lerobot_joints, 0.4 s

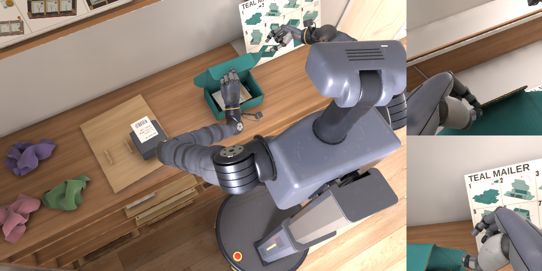R joints 34 55 -37 107 67 -41 60, 577 -181 210, 10 76 -64, 99 -13 0, 21, tips 15 22 124, 15 72 125, 6 44 74, -10 40 66, -22 39 60. L joints 44 28 -98 97 -87 -83 122, 525 15 192, 96 -27 -5, -5 -2 -100, 0, tips 15 -40 124, 16 -53 126, 6 -45 63, -10 -43 56, -22 -41 51. Torso joints 774. Base. Camera -151 394 1171, 41 -15 -90, -37 -93 -1
{"right_j1.pos": 33.9, "right_j2.pos": 55.3, "right_j3.pos": -37.1, "right_j4.pos": 107.4, "right_j5.pos": 66.8, "right_j6.pos": -40.9, "right_j7.pos": 59.7, "right_grip.pos": 22, "right_thumb_x.pos": 15.0, "right_thumb_y.pos": 22.0, "right_thumb_z.pos": 124.5, "right_index_x.pos": 15.3, "right_index_y.pos": 71.8, "right_index_z.pos": 125.3, "right_middle_x.pos": 6.2, "right_middle_y.pos": 43.6, "right_middle_z.pos": 74.3, "right_ring_x.pos": -10.0, "right_ring_y.pos": 40.0, "right_ring_z.pos": 66.4, "right_little_x.pos": -21.6, "right_little_y.pos": 39.1, "right_little_z.pos": 59.9, "left_j1.pos": 44.5, "left_j2.pos": 27.8, "left_j3.pos": -97.9, "left_j4.pos": 97.2, "left_j5.pos": -86.6, "left_j6.pos": -83.4, "left_j7.pos": 122.0, "left_grip.pos": 0, "left_thumb_x.pos": 14.6, "left_thumb_y.pos": -40.3, "left_thumb_z.pos": 124.0, "left_index_x.pos": 16.4, "left_index_y.pos": -53.0, "left_index_z.pos": 125.7, "left_middle_x.pos": 6.3, "left_middle_y.pos": -45.1, "left_middle_z.pos": 62.7, "left_ring_x.pos": -10.0, "left_ring_y.pos": -42.8, "left_ring_z.pos": 55.6, "left_little_x.pos": -21.8, "left_little_y.pos": -41.3, "left_little_z.pos": 50.7, "t1.pos": 773.8, "forward.pos": 0.0, "left.pos": 0.0, "turn_left.pos": 0.0}

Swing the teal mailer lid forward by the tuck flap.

{"right_j1.pos": 34.0, "right_j2.pos": 55.2, "right_j3.pos": -37.1, "right_j4.pos": 107.2, "right_j5.pos": 66.9, "right_j6.pos": -40.9, "right_j7.pos": 59.6, "right_grip.pos": 21, "right_thumb_x.pos": 14.8, "right_thumb_y.pos": 22.1, "right_thumb_z.pos": 124.4, "right_index_x.pos": 15.2, "right_index_y.pos": 71.8, "right_index_z.pos": 125.2, "right_middle_x.pos": 6.9, "right_middle_y.pos": 43.3, "right_middle_z.pos": 74.4, "right_ring_x.pos": -10.0, "right_ring_y.pos": 40.0, "right_ring_z.pos": 66.0, "right_little_x.pos": -21.2, "right_little_y.pos": 38.4, "right_little_z.pos": 59.5, "left_j1.pos": 44.4, "left_j2.pos": 27.8, "left_j3.pos": -97.9, "left_j4.pos": 97.2, "left_j5.pos": -86.6, "left_j6.pos": -83.3, "left_j7.pos": 122.0, "left_grip.pos": 0, "left_thumb_x.pos": 17.6, "left_thumb_y.pos": -62.2, "left_thumb_z.pos": 114.0, "left_index_x.pos": 20.6, "left_index_y.pos": -28.3, "left_index_z.pos": 114.5, "left_middle_x.pos": 6.3, "left_middle_y.pos": -45.1, "left_middle_z.pos": 62.6, "left_ring_x.pos": -10.2, "left_ring_y.pos": -43.0, "left_ring_z.pos": 55.2, "left_little_x.pos": -21.4, "left_little_y.pos": -41.3, "left_little_z.pos": 51.3, "t1.pos": 773.6, "forward.pos": 0.0, "left.pos": 0.0, "turn_left.pos": 0.0}
